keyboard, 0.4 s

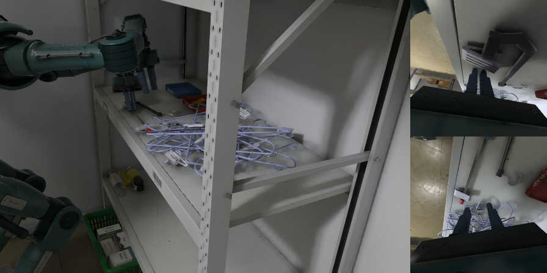R -170 371 1166, 23 97 -11, 48 -1 88, 36. L -254 486 1272, 26 79 -55, 90 0 43, 7. Base. Camera 507, 2 42 91, 100 -5 0

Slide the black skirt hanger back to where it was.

L> f1 z27
